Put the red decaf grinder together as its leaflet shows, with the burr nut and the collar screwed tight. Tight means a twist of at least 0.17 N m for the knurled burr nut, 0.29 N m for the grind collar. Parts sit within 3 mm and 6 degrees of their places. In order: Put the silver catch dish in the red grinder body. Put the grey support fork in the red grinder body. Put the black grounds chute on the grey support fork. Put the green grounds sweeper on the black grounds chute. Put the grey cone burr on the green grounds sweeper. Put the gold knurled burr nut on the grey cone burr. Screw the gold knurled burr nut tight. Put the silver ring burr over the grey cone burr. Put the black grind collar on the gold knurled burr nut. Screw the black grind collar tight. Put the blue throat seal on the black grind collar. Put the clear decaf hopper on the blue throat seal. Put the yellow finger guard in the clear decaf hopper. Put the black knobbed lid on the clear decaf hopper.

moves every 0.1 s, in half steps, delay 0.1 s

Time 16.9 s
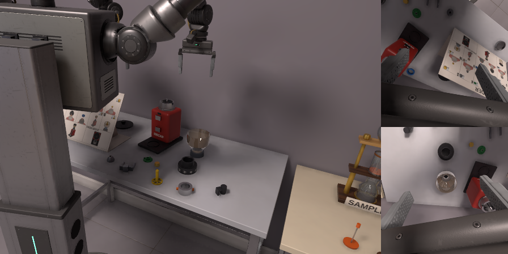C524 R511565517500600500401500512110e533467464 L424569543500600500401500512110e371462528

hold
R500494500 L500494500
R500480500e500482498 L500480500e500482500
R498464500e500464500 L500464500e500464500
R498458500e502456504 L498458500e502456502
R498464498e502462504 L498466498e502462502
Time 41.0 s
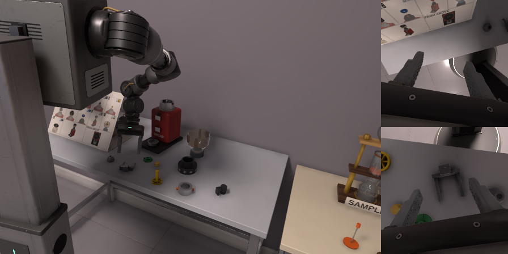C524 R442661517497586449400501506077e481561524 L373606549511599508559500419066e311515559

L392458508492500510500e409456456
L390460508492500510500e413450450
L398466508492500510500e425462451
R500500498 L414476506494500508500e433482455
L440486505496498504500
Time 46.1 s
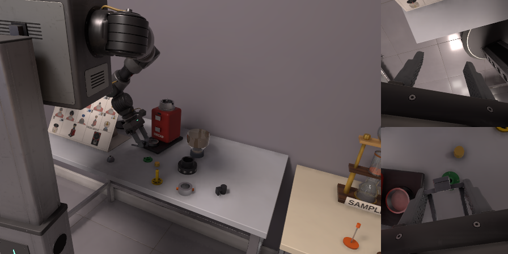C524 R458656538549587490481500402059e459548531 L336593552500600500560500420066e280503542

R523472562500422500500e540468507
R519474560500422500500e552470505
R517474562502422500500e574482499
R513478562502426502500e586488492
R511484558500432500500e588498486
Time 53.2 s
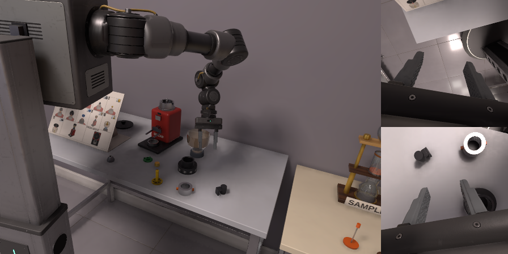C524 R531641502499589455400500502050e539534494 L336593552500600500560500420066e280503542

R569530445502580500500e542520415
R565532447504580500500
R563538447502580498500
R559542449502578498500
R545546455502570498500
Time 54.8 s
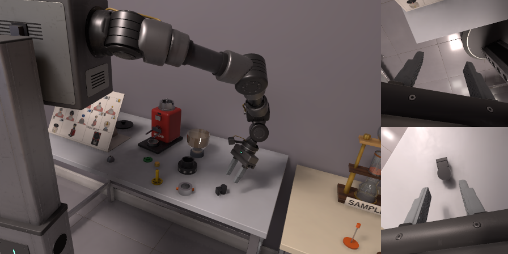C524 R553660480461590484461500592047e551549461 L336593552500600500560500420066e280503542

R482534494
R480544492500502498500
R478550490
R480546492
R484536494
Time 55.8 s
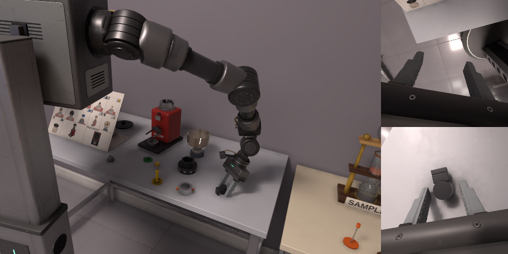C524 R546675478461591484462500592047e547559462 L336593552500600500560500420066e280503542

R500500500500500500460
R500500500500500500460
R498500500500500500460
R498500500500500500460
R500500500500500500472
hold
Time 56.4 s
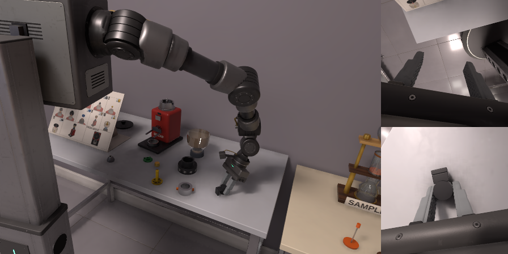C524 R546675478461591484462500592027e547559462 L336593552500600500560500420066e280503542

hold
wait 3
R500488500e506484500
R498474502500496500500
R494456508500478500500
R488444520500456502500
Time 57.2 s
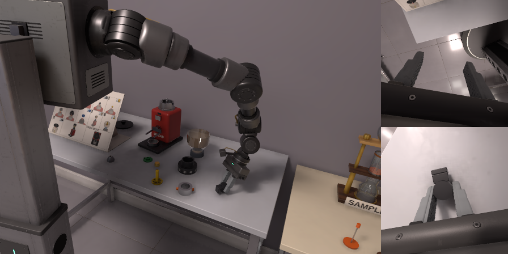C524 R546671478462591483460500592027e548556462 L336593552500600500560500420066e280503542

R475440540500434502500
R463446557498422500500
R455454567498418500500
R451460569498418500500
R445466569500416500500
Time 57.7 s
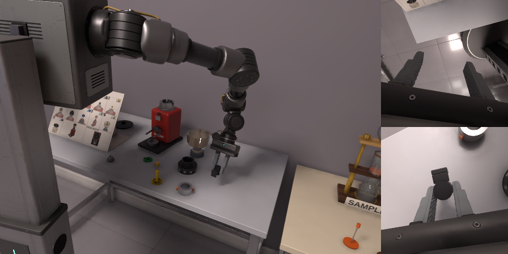C524 R538658491478591464414499551027e547547475 L336593552500600500560500420066e280503542

R441470567500416500500
R435476563500418500500
R431480561500418498500
R431488561500420498500
R429492565500418500500
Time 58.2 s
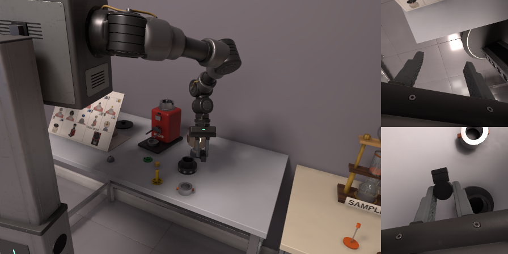C524 R522651507509591459402500479027e535543497 L336593552500600500560500420066e280503542

R429498567498418500500
R429500569500418500500e409496578
R429500571500418500500
R431494571500420500500
R429488573500418500500
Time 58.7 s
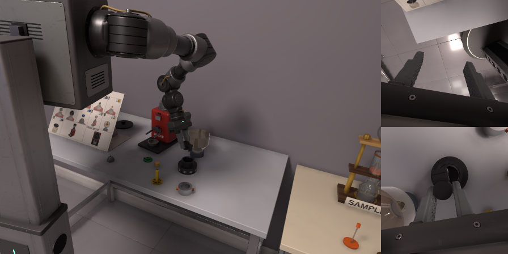C524 R504651526534591475442499419027e514542517 L336593552500600500560500420066e280503542

R429482573502418500500
R431472571502420500500e429470537
R431464569500420500500e446468527
R431456567500418500500e466472517
R431454565500418500500e472462515
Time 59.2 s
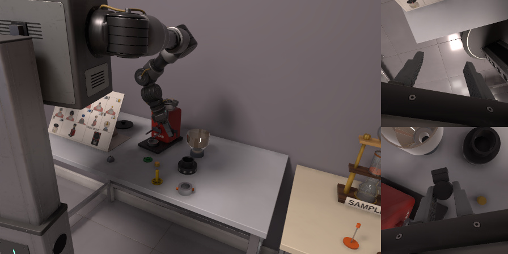C524 R486644544542591504511499401027e495536527 L336593552500600500560500420066e280503542

R431450563502418500500e488466508
R433448561500420500500e496464504
R439452555500426500500e504468500
R447458551500436500500e514482496
R463474537500456502500
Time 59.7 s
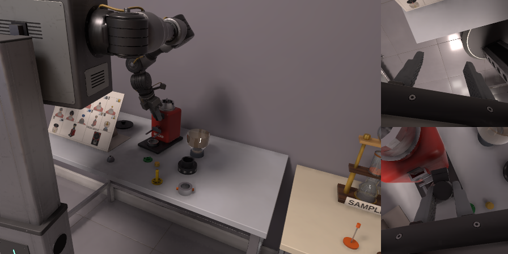C524 R469631560530591530573499431027e492527529 L336593552500600500560500420066e280503542

R478486526502476502500
R490494514502490500500
hold
R500500500
hold
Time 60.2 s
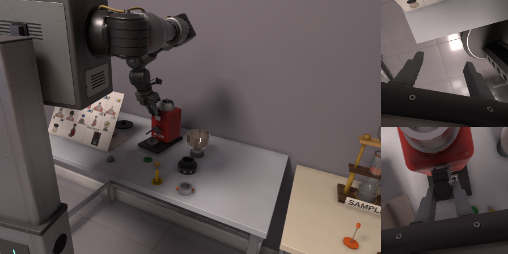C524 R465629565524590535583499444027e493526529 L336593552500600500560500420066e280503542

hold
R502500500
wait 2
R500500500
R502504502
R502508504500500502500
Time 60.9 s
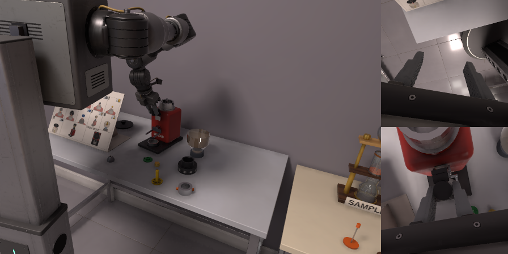C524 R465629565524590535583499444027e493526529 L336593552500600500560500420066e280503542

R504510506
R504510506
R504510504500498502500
R502510504
R502510502
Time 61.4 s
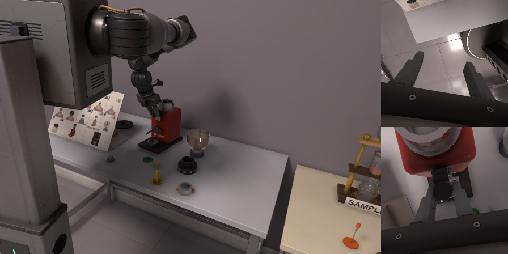C524 R466631566523591535583500444027e495528528 L336593552500600500560500420066e280503542

R500510500
R500512500
R500512500
R500512500
R500512500
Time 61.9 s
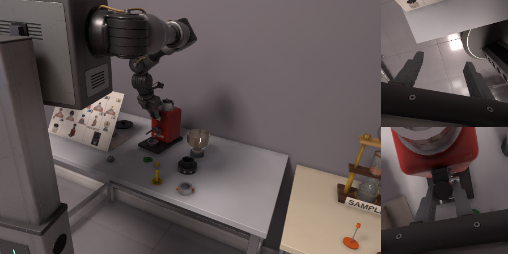C524 R466634567523591535583501445027e495530528 L336593552500600500560500420066e280503542

R500512500
R500512500
R500510500
R500508500
R500500500
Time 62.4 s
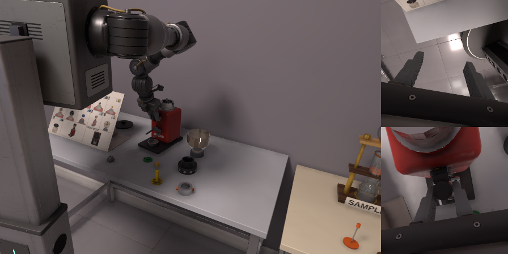C524 R466637567523591535583501445027e494533528 L336593552500600500560500420066e280503542

hold
hold
hold
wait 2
R500500498500500500513
hold
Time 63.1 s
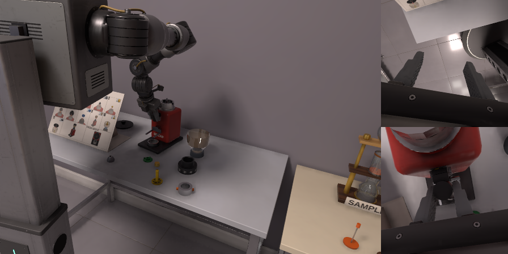C524 R466637567523591535583501445027e494533528 L336593552500600500560500420066e280503542

hold
hold
hold
hold
R500490500
R500476500
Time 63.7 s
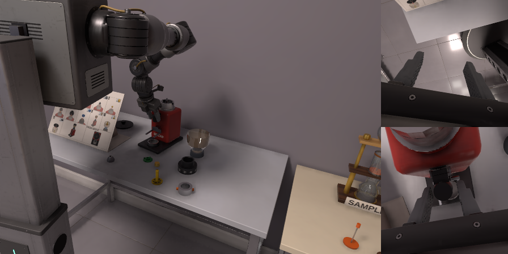C524 R466637567523591535583501445040e494533528 L336593552500600500560500420066e280503542

R500462500
R500456496498502500500
R496468478494508502500
R493486458490514506495
R489510430486522510500
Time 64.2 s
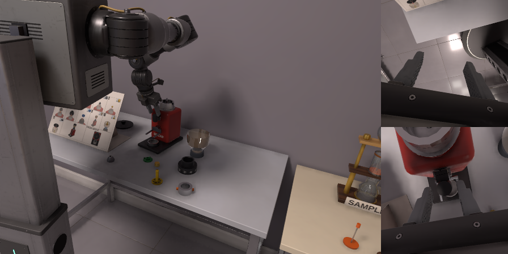C524 R466629565523591533582500443040e496527528 L336593552500600500560500420066e280503542

R488528412482530514492
R488550404480536518500e518538490
R490564408480538520497
R495580420480538522500
R495590436480538524500
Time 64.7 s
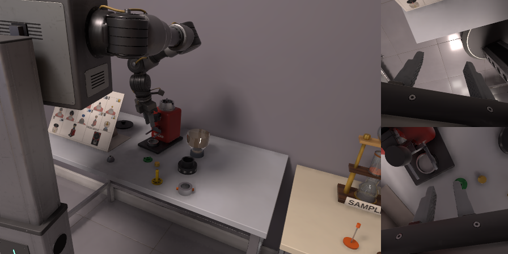C524 R463638544516598514564501423029e500534526 L336593552500600500560500420066e280503542

R499588458484534522500
R500576476490528520500
R500556488494518512500
R498534494498508506497
R498516500500502502497
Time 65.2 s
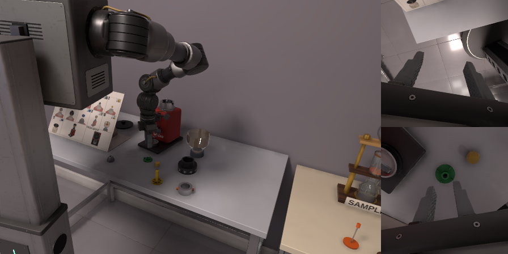C524 R462658534501600500541499409029e508551518 L336593552500600500560500420066e280503542

R500506500500500500497
hold
hold
hold
hold
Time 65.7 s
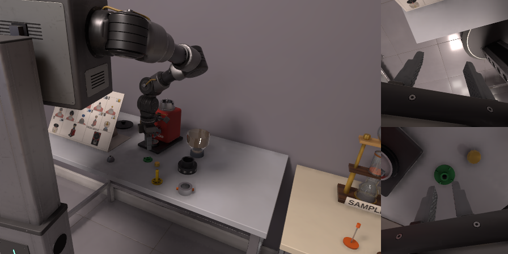C524 R462660534500600499540499408026e508553517 L336593552500600500560500420066e280503542

hold
R500506500
R500518500
R498536498e490520498
R498550498502500502500e486528496
R498554498e484534494
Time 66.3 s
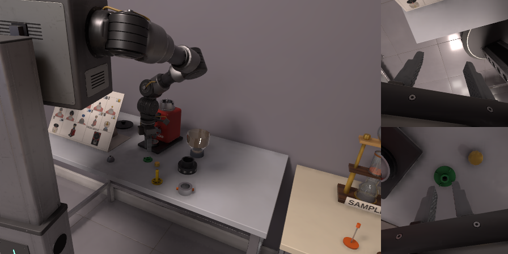C524 R462664534500600499540499408026e506555517 L336593552500600500560500420066e280503542

R500550500e484534492
R498538500e486528494
R500524500e492518496
R500512500e496510498
hold
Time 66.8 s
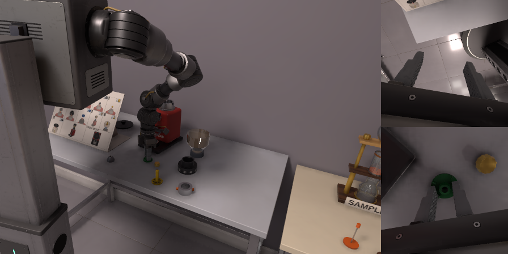C524 R461675533499600500540500408026e503563516 L336593552500600500560500420066e280503542

hold
hold
R500500498500500500474
hold
hold
hold
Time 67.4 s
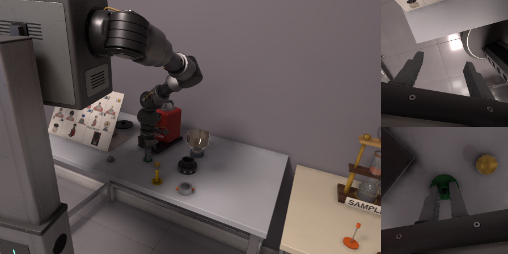C524 R462676533499600500540501408017e503563515 L336593552500600500560500420066e280503542

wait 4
R500490500
R500476500
R500454502
R502436504
R504416510500502500500
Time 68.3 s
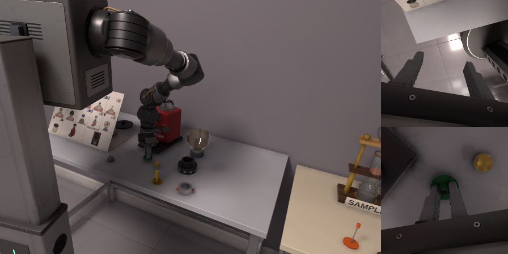C524 R462671533499600501540501408016e505560516 L336593552500600500560500420066e280503542

R504404516498504500500
R508398526498508498500e516426516
R511402532498512498500e512426514
R513402542500514500500e510424512
R515408546498514500500e508432508
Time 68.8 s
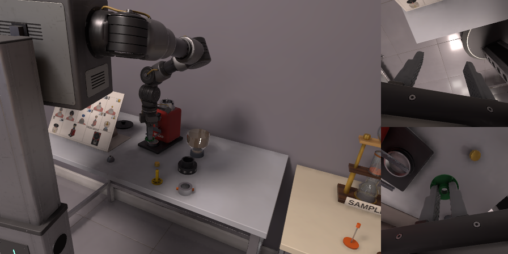C524 R463647539500600501535501406016e510543519 L336593552500600500560500420066e280503542

R515410552498514500500e502438508
R517414558500512500500e498440508
R519418566500512500500
R521424570500514500500
R521432578500514500500
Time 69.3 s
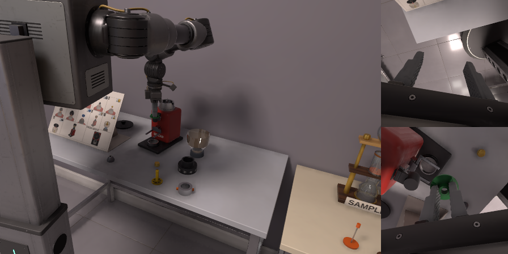C524 R468624552500600500524500403016e511526520 L336593552500600500560500420066e280503542

R526442584500514498500
R530454587500514498500
R534466589500512500500
R531484581500508500500
R525498572502506498500
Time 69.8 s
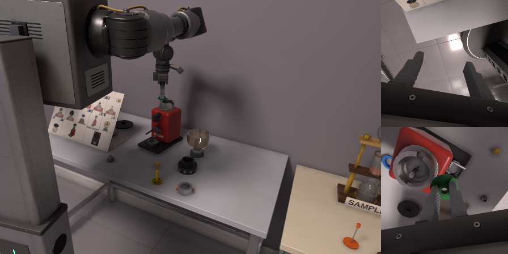C524 R475610574500600499511499401016e503519525 L336593552500600500560500420066e280503542

R517508550
R511512528
R506510512
R502504502
hold
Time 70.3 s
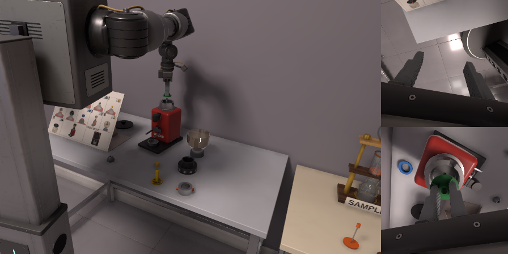C524 R479611586501600500509500400016e492521529 L336593552500600500560500420066e280503542

hold
hold
hold
R500504500500500502500
R500510500
R500514500
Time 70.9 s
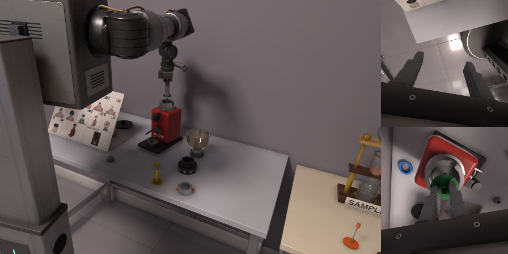C524 R479611586500600500509500400016e492521529 L336593552500600500560500420066e280503542

R500512500
R500512500
R500512500
R500512500
R500512500
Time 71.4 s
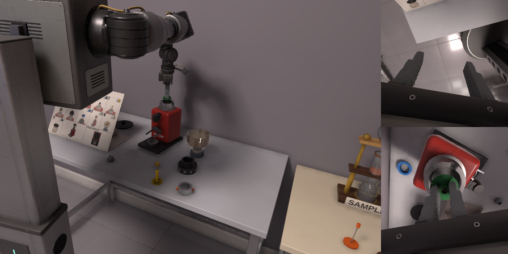C524 R479614586500600500509500400016e492524529 L336593552500600500560500420066e280503542

R500512498
R500512498
R500512500
R500512500
R500512500
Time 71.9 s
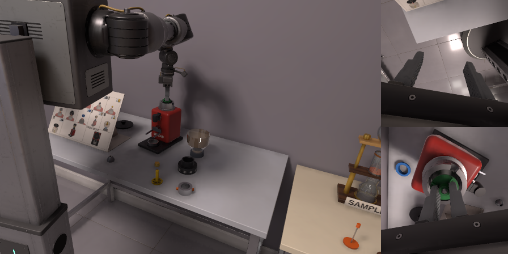C524 R479618586500600500509500400016e491526530 L336593552500600500560500420066e280503542

R500512500
R500512500
R500510500
R500510500
R500512500
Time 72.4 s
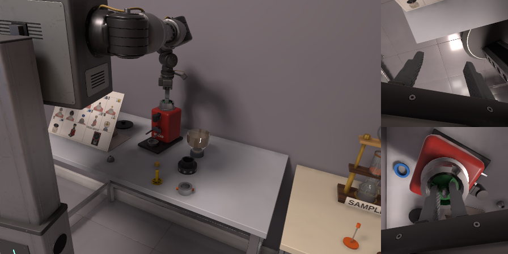C524 R479621586500600500509500400016e490528530 L336593552500600500560500420066e280503542

R500512500500500502500
R500512500
R502512500
R500512500
R500512500
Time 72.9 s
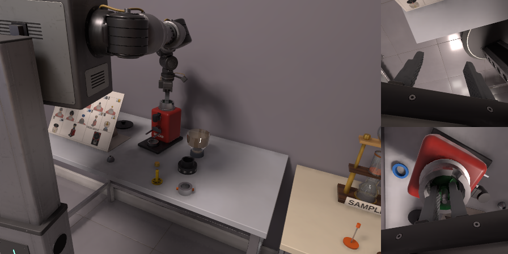C524 R479624586499600500509500400016e490531530 L336593552500600500560500420066e280503542

R500510500
R500508500
R500500500
hold
hold
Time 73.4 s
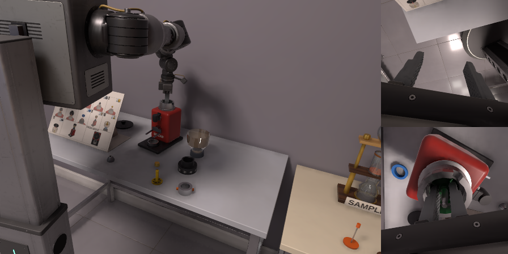C524 R479626586499600500509500400016e489532530 L336593552500600500560500420066e280503542

hold
hold
hold
R500500500500500500510
R500500500500500500506
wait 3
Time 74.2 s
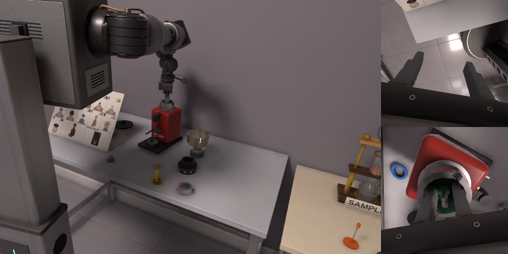C524 R479626586499600500509500400022e489532530 L336593552500600500560500420066e280503542

hold
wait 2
R500488498
R500476498
R502456500
R500442500
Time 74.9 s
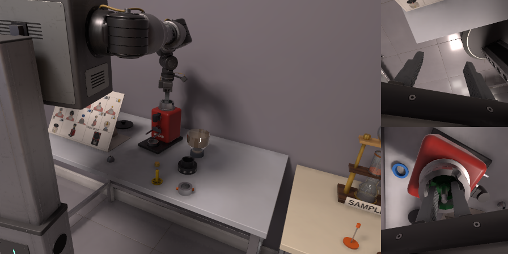C524 R479623586499600500509500400022e490530530 L336593552500600500560500420066e280503542

R492442496500498500500
R482454488500494500503
R462472475500486500500
R439486461500476500506
R427502447500470498500
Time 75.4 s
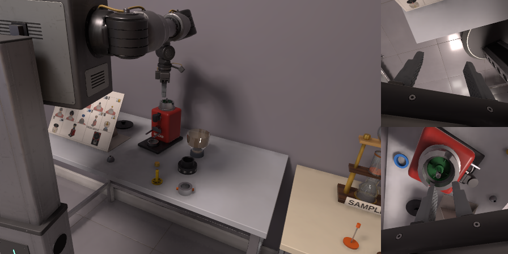C524 R473611582499600501516501401029e495522528 L336593552500600500560500420066e280503542

R421512437500468498503
R423530429498466500500
R429542427498466502503e498518504
R437554427498466500500
R441560429500466500503
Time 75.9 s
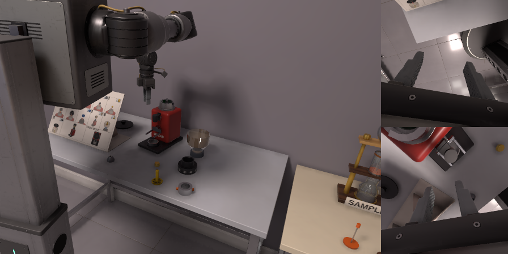C524 R454618566500600500544500410035e496523528 L336593552500600500560500420066e280503542

R445562431500466500500
R445564433500466500504
R443566435500464500500
R441568439500464500503
R441570437500466500500
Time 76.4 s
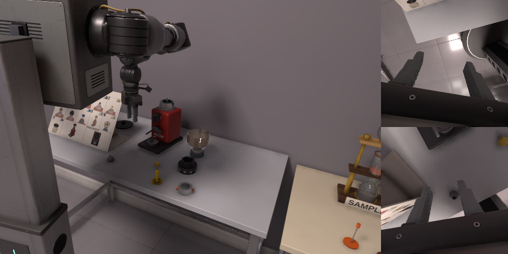C524 R439634548500600500570500428045e490534529 L336593552500600500560500420066e280503542

R441568439500466500505
R441570439500466500500e444550501
R443570441500468500500
R451562449500474500500
R459554457500482500500
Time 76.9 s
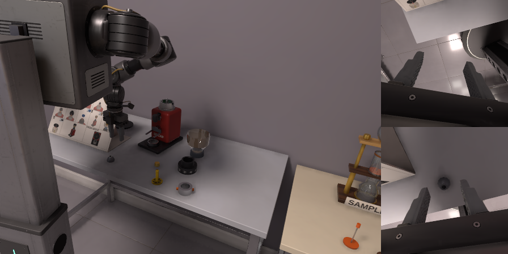C524 R424652533500600500588500452050e476547530 L336593552500600500560500420066e280503542

R473540472500490500500
R484528482
R494512494
R498504498
hold
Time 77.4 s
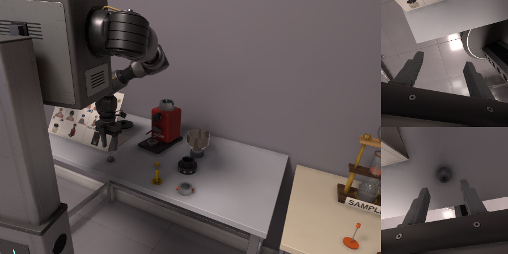C524 R419660528500600500591500458050e469556528 L336593552500600500560500420066e280503542

hold
R500508500
R500520500
R500536498
R500548500500502502500
R500552500
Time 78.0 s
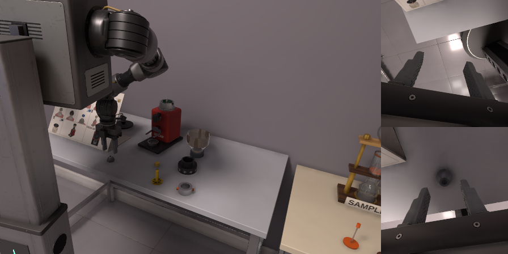C524 R419665528500600500591500458050e468558527 L336593552500600500560500420066e280503542

R502550500
R500538498
R500526500
R500512500
hold
